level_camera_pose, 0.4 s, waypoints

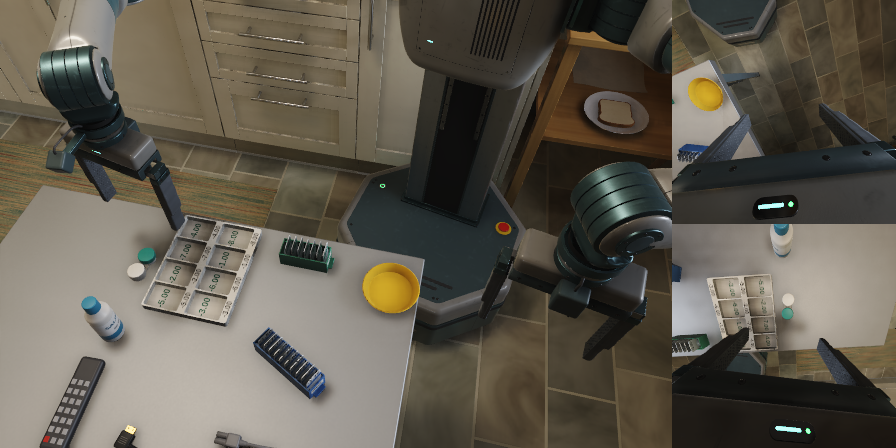R -322 679 525, 0 100 0, -90 0 43, 128. L 262 650 296, 0 100 0, 90 0 -43, 128. Camera 797, -1 81 58, 100 1 0
R420670381500600500410500543128 L565662324500600500590500457128

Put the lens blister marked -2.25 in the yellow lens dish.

R419670381 L563663323499600503592502460122
